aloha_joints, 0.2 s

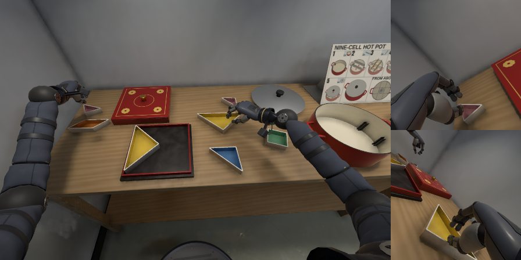R joints 26 45 -25 91 86 -37 -38, 626 -230 65, 40 34 -85, 64 55 53, 15, tips 15 32 125, 24 62 126, 6 62 125, -10 40 66, -21 39 60. L joints 46 30 -10 69 23 -51 9, 759 426 131, 42 7 -91, -89 -16 -42, 13, tips 15 -33 124, 24 -61 126, 7 -61 126, -10 -40 66, -22 -39 60. Torso joints 649. Base. Camera 129 -9 559, 67 -7 -74, -11 -99 0
[0.797, 0.528, -0.177, 1.196, 0.397, -0.882, 0.153, 0.13, 0.015, -0.033, 0.124, 0.024, -0.061, 0.126, 0.007, -0.061, 0.126, -0.010, -0.040, 0.066, -0.022, -0.039, 0.060, 0.459, 0.778, -0.435, 1.593, 1.498, -0.642, -0.670, 0.16, 0.015, 0.032, 0.125, 0.024, 0.062, 0.126, 0.006, 0.062, 0.125, -0.010, 0.040, 0.066, -0.021, 0.039, 0.060, 0.649, 0.000, 0.000, 0.000]

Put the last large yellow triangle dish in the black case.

[0.885, 0.471, -0.181, 1.062, 0.213, -0.876, 0.276, 0.14, 0.015, -0.033, 0.124, 0.024, -0.060, 0.125, 0.007, -0.061, 0.126, -0.010, -0.040, 0.066, -0.021, -0.040, 0.059, 0.459, 0.778, -0.434, 1.593, 1.499, -0.642, -0.670, 0.15, 0.015, 0.032, 0.125, 0.023, 0.062, 0.126, 0.006, 0.062, 0.126, -0.010, 0.040, 0.066, -0.021, 0.039, 0.060, 0.649, 0.000, 0.000, 0.000]
